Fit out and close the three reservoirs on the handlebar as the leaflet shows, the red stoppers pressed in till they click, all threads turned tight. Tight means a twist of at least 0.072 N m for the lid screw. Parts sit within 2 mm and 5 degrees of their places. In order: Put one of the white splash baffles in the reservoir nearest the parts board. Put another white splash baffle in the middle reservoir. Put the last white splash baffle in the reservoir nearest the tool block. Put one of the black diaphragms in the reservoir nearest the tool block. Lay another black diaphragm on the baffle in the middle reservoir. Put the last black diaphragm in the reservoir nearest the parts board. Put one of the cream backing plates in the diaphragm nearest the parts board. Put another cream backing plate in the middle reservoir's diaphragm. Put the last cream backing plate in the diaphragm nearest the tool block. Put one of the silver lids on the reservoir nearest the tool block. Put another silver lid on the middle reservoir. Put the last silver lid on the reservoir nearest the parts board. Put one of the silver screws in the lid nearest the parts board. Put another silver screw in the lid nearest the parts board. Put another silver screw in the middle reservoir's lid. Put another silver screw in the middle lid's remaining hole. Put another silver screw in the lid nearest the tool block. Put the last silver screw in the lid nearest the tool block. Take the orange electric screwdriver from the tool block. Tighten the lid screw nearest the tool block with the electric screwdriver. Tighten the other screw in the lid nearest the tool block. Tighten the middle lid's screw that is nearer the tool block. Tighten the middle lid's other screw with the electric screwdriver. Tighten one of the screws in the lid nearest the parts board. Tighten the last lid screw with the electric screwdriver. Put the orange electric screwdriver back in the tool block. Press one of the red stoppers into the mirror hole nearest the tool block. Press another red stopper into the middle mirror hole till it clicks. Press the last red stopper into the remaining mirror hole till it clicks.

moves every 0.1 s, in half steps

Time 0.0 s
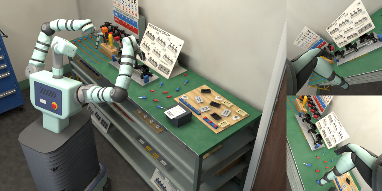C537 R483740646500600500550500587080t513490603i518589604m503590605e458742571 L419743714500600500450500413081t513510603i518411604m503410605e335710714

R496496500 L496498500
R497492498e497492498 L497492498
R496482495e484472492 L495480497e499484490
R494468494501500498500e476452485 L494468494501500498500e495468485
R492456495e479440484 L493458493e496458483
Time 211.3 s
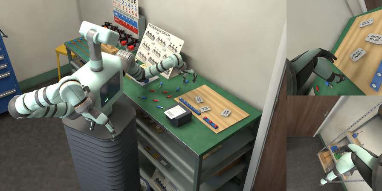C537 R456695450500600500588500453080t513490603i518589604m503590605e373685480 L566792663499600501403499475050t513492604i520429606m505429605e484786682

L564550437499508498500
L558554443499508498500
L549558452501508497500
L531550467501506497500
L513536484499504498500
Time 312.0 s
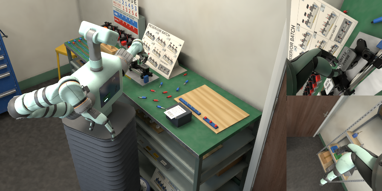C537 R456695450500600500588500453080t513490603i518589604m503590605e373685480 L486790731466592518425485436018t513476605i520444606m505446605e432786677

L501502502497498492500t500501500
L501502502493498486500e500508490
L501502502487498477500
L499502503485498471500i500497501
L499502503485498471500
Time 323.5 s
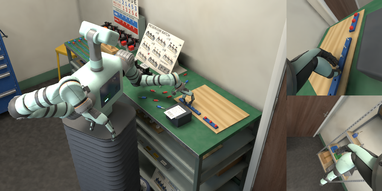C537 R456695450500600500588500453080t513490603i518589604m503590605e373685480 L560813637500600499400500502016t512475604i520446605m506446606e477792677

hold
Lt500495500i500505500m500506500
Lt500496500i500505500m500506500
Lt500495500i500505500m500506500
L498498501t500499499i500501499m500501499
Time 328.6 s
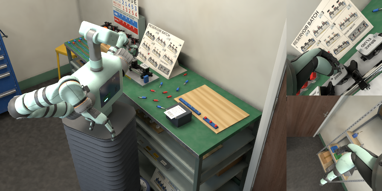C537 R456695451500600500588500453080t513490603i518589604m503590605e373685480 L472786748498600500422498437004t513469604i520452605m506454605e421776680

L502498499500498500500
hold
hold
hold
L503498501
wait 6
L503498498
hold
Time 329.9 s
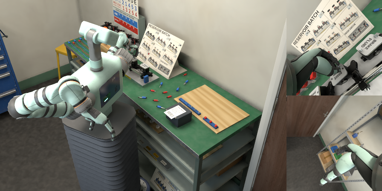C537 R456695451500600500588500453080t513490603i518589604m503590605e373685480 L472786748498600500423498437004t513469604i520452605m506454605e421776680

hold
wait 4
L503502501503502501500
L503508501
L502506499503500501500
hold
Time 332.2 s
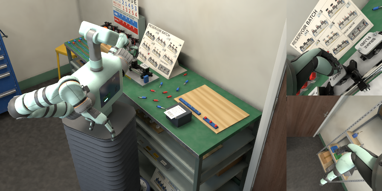C537 R456695450500600500588500453080t513490603i518589604m503590605e373685480 L473788748497600501422499437004t513469604i520452605m506454605e422778679

L502504499
L502504499
hold
hold
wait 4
L502500499
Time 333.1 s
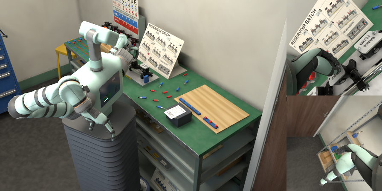C537 R456695451500600500588500453080t513490603i518589604m503590605e373685480 L472790748497600501422499437004t513469604i520452605m506454605e422778679

L502502499
L503504501
L503504501
hold
Lt500501500i500499500m500499500
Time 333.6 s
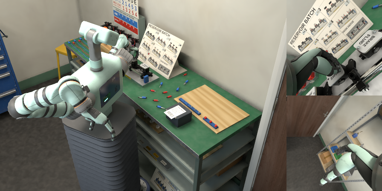C537 R456695451500600500588500453080t513490603i518589604m503590605e373685480 L473791748497600501422499437004t513469604i520452605m506454605e422779678

Lt500502500i500498500m500498500
Lt500503500i500497500m500497500
Lt500503500i500497500m500496500
Lt500505500i500496500m500493500
hold
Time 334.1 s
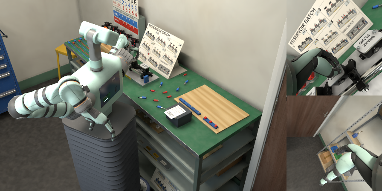C537 R456695450500600500588500453080t513490603i518589604m503590605e373685480 L473791748497600501422499437014t512474604i520448605m506448605e422779678

hold
Lt500501500
hold
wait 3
L503480498e500494507
L510460493500502500500e496484515
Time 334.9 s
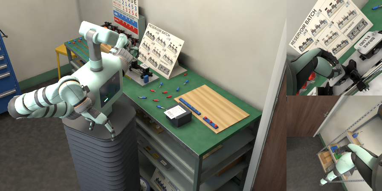C537 R456695451500600500588500453080t513490603i518589604m503590605e373685480 L473788747498600501422499437017t512476604i520446605m506446605e422778679

L531456479500506500500e495482518
L554462463500510500500e500486517
L574472449500512500500e510492518
L585480440499514498500e519498516
L588486435499514498500e524502517
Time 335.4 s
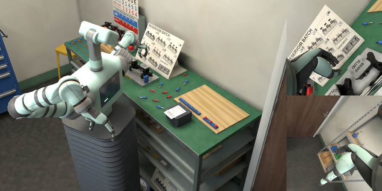C537 R456695450500600500588500453080t513490603i518589604m503590605e373685480 L491780735498600502416499446017t512476604i520446605m506446605e424775684

L589490432499514498500e531502520
L588494430499514498500e534504521
L584498428497514499500e539504522
L581500427497514499500e545506520
L582500425499514498500e550506519
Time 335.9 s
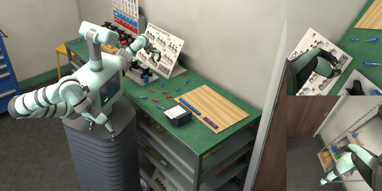C537 R456695450500600500588500453080t513490603i518589604m503590605e373685480 L511780717498600502410499456017t512476604i520446605m506446605e434776689

L578502422499514498500e551506518
L576504419499514498500e556508515
L572506417499514498500e558510511
L568508415497514499500e563510508
L565510412497516499500e566512504
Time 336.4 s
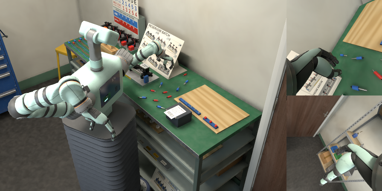C537 R456695450500600500588500453080t513490603i518589604m503590605e373685480 L532782695498600501405499468017t512476604i520446605m506446605e450778693

L563512411499514498500e567514498
L559514409499514498500e566516491
L554518409499514498500e565516485
L552520406497514499500e566520479
L549522406497514499500e566522472
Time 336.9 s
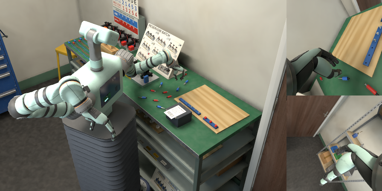C537 R456695450500600500588500453080t513490603i518589604m503590605e373685480 L549788667499600501402499482017t512476604i520446605m506446605e469782691

L547524405499514498500
L544526405499514498500
L541530404496516498500
L538534406497516499500
L534538411497514499500
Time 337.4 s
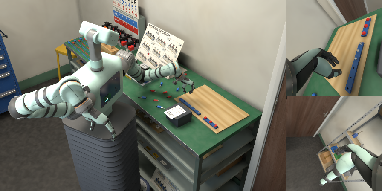C537 R456695450500600500588500453080t513490603i518589604m503590605e373685480 L561797641499600501400499495017t512476604i520446605m506446605e485787680

L531540421497512499500
L522536444499510498500
L510530469499506498500
L504518488
L499504498497502499500
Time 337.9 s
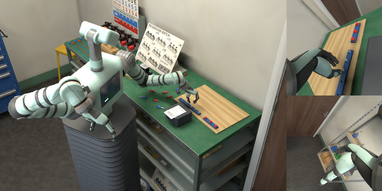C537 R456695450500600500588500453080t513490603i518589604m503590605e373685480 L565805630500600500400500501017t512476604i520446605m506446605e489791673

hold
hold
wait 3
L497498502
hold
hold
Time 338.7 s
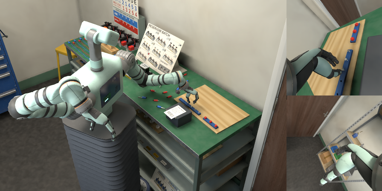C537 R456695450500600500588500453080t513490603i518589604m503590605e373685480 L565805630500600500400500502017t512476604i520446605m506446605e489791673

hold
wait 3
L498514501502500499500
L497530502
L498532504
L499524503
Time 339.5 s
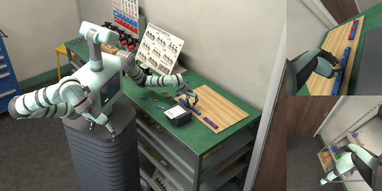C537 R456695450500600500588500453080t513490603i518589604m503590605e373685480 L565811630500600500400500502017t512476604i520446605m506446605e486791674

L498514501
L498506501
hold
hold
Lt500497500i500501500m500502500
Lt500495500i500503500m500505500
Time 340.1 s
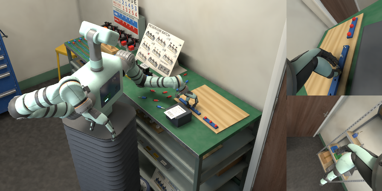C537 R456695450500600500588500453080t513490603i518589604m503590605e373685480 L565813630500600500400500502015t512474605i520447605m506447605e485792674

Lt500495500
Lt500495500i500504500m500505500
Lt500495500i500504500m500505500
Lt500495500i500504500m500505500
Lt500495500i500504500m500505500
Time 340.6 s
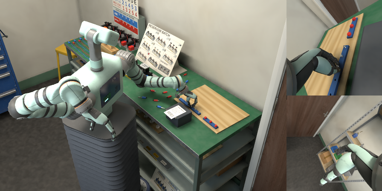C537 R456695450500600500588500453080t513490603i518589604m503590605e373685480 L565813630500600500400500502003t512468605i520452605m506454605e485792674

Lt500498499i499500500m499500500
hold
L498496501
L498492501
L500490500t500499500
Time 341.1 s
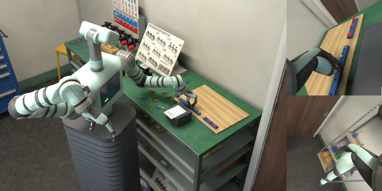C537 R456695450500600500588500453080t513490603i518589604m503590605e373685480 L565812630500600500400500502003t512468604i520451605m505453605e485791674

L500490500
L498492501
hold
Lm501501500
hold
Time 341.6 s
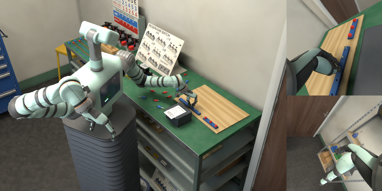C537 R456695450500600500588500453080t513490603i518589604m503590605e373685480 L565811630500600500400500502003t512468605i520451605m505453606e486791674

Li500502500
hold
hold
Li500501499
hold
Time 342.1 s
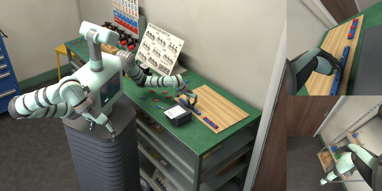C537 R456695450500600500588500453080t513490603i518589604m503590605e373685480 L565811630500600500400500502003t512468605i520452606m506454606e486791674

hold
L498474504499498498500
L497450509499496498500
L489434530500494500500
L477426552500490500500
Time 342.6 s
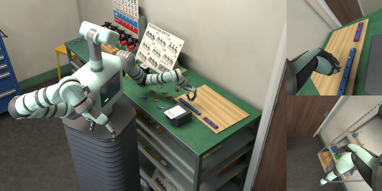C537 R456695450500600500588500453080t513490603i518589604m503590605e373685480 L564802633501600500400501499003t512468605i520451605m506454606e487790674

L468430570502488499500
L464438583502488499500
L460446590500488500500m500501499
L457452593500488500500e456478545
L455458594503488501500e449478542
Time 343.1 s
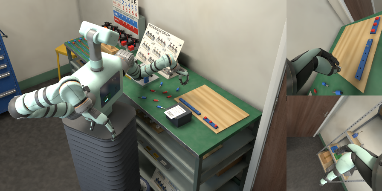C537 R456695450500600500588500453080t513490603i518589604m503590605e373685480 L553785657502600500401502487003t512468605i520451605m506454605e479785686

L455462594503488501500e444478538
L452464593502488499500e439478532
L450468593500488500500e436480527
L446470595501486502500e437482521
L443472594503486501500
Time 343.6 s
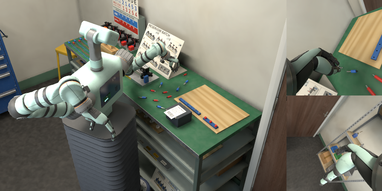C537 R456695450500600500588500453080t513490603i518589604m503590605e373685480 L539777683503600501403503476003t512468605i520451605m506454605e462780693

L441476591502488499500
L440478590502488499500e438490501
L437480589503488501500e444494497
L433482587503488501500e447494493
L432484585501486502500e451494492
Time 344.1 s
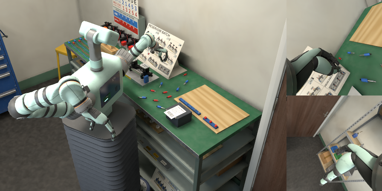C537 R456695450500600500588500453080t513490603i518589604m503590605e373685480 L522771707504600502406504466003t512468605i520451605m506454605e446778693

L429488585500486500500
L427490581502488499500
L423492579503488501500e459496487
L421494576503486501500e468498485
L420496574503486501500e472496488
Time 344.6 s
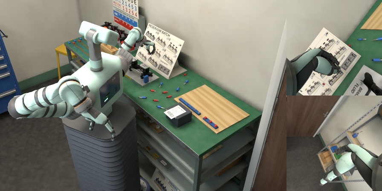C537 R456695451500600500588500453080t513490603i518589604m503590605e373685480 L501769728505600503411505455003t512468605i520451605m506454605e435777690

L420496574501488502500e474494491
L419500573501488502500e477496491
L417504569503488501500e482498491
L417510566503488501500e487500492
L418518564503486501500e493504493
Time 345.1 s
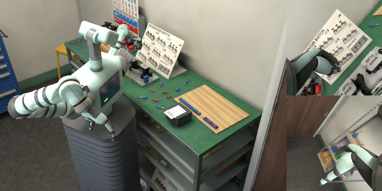C537 R456695451500600500588500453080t513490603i518589604m503590605e373685480 L478771748505600504416506446003t512468605i520451605m506454605e429775688

L419530563503486501500e499508491
L431546552501488502500e507516488
L447556539501490502500e514522485
L470554523501490502500e518526483
L488542511
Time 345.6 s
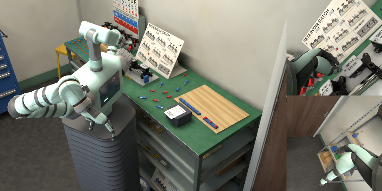C537 R456695451500600500588500453080t513490603i518589604m503590605e373685480 L463784759505600505422507438003t512468605i520451605m506454605e431780684

L497522502501496502500
L502506499
hold
hold
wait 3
L503498498
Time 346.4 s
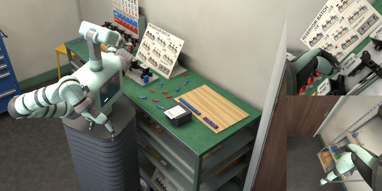C537 R456695451500600500588500453080t513490603i518589604m503590605e373685480 L463786759504600505423506437003t512468605i520451605m506454605e432781683

hold
hold
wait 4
L503500501499500503500
L503504501499500506500
L503506501497500507500
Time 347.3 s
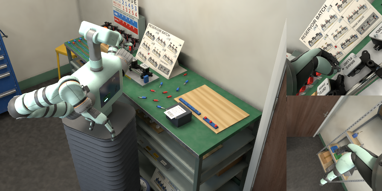C537 R456695451500600500588500453080t513490603i518589604m503590605e373685480 L463787759502600505423505437003t512468605i520451605m506454605e432781683

L503506501496502505500
hold
L502498499501500502500
hold
hold
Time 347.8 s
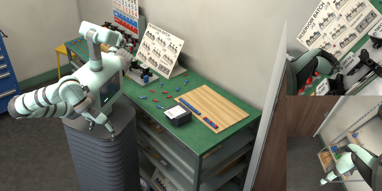C537 R456695451500600500588500453080t513490603i518589604m503590605e373685480 L463788759499600504422502437003t512468605i520451605m506454605e432781684

hold
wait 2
L502498499498500501500
hold
L502500499498498501500
L503504501
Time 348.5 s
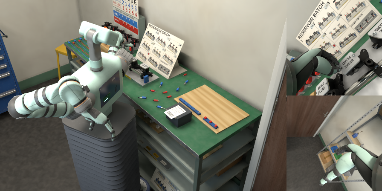C537 R456695451500600500588500453080t513490603i518589604m503590605e373685480 L463788759499600502423501437003t512468605i520451605m506454605e432781684

L503504501500500500500
L502504499
hold
hold
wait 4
L502500499
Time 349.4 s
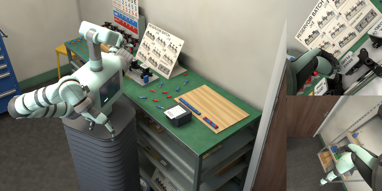C537 R456695451500600500588500453080t513490603i518589604m503590605e373685480 L463790759499600502423501437003t512468605i520451605m506454605e432781683

L502502499
L502504499
L502504499t501499499
Lt500499500
Lt500501500i500499500m500499500
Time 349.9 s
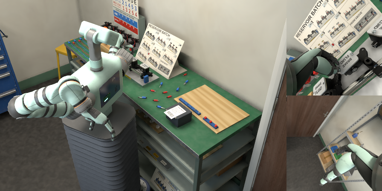C537 R456695451500600500588500453080t513490603i518589604m503590605e373685480 L463791759499600502423501437003t512469605i520451605m506454605e433782683

Lt500501500i500498500m500498500
Lt500502500i500497500m500497500
Lt500503500i500497500m500497500
Lt500506500i500495500m500494500
Li500497500
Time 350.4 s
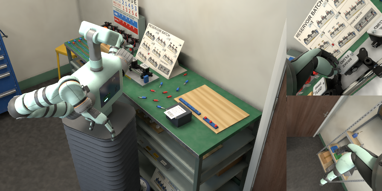C537 R456695451500600500588500453080t513490603i518589604m503590605e373685480 L463791759499600502423501437011t512472605i520447605m506450605e433782683

hold
hold
hold
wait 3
L503478498
L512458492500502500500e495486513
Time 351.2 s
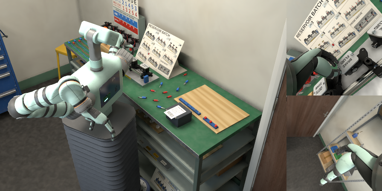C537 R456695451500600500588500453080t513490603i518589604m503590605e373685480 L463791759499600502423501437017t512475605i520446605m506446605e432781683

L532454476500506500500e498490511
L555456460499508498500e496494505
L572462446499510498500e499496503
L582470436497512499500e504500502
L586476431497514499500e508502504
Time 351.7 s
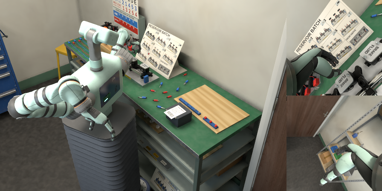C537 R456695451500600500588500453080t513490603i518589604m503590605e373685480 L479779747499600502418501443017t512475605i520446605m506446605e432780685

L588480430499514498500e511502505
L587484428499512498500e515500507
L584488428497512499500e518500509
L583490426497512499500e523500513
L583490424499514498500e529500514
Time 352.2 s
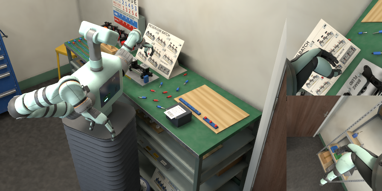C537 R456695450500600500588500453080t513490603i518589604m503590605e373685480 L499776729499600502412500452017t512475605i520446605m506446605e436780687

L582494422499514498500e532500515
L578496420497512499500e537500516
L577498418497512499500e542502515
L576500416498512497500e546502514
L572502414498512497500e551504511
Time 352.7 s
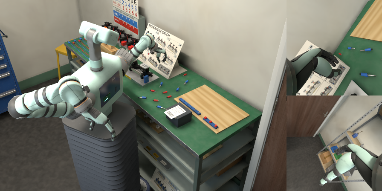C537 R456695450500600500588500453080t513490603i518589604m503590605e373685480 L521775708499600502407500462017t512475605i520446605m506446605e447780692

L568506412497514499500e556504508
L567508410497514499500e561504504
L564512410499512498500e565508499
L562516409499512498500e566510494
L559516406499512498500e567510485
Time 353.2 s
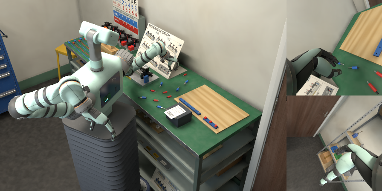C537 R456695450500600500588500453080t513490603i518589604m503590605e373686480 L541779681500600501403500474017t512475605i520446605m506446605e464781693

L557518406497512499500e567514478
L554522405497514499500e567516471
L550526407499514498500e563520464
L549526406499512498500e561520458
L548530404497512499500e557520452
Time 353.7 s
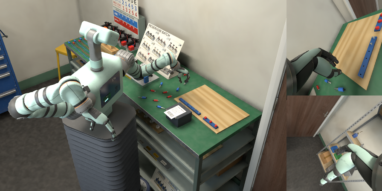C537 R456695450500600500588500453080t513490603i518589604m503590605e373685480 L554785658500600501401500484017t512475605i520446605m506446605e482785684

L545532403497512499500e550520449
L542536406499512498500e544520448
L542540409498512497500
L538544414496512498500
L530546424497512499500
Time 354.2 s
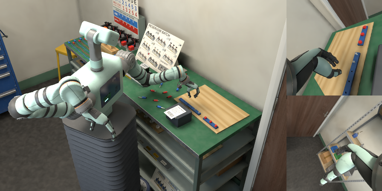C537 R456695450500600500588500453080t513490603i518589604m503590605e373685480 L567797630500600500400500496017t512475605i520446605m506446605e494790671

L520544448499510498500
L512534472499506498500
L505518489
L499504498499502498500
hold
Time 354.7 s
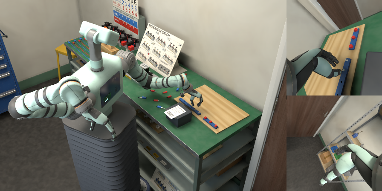C537 R456695450500600500588500453080t513490603i518589604m503590605e373685480 L570805622500600500400500501017t512475605i520446605m506446605e495791667

hold
hold
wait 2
L495496503
hold
hold
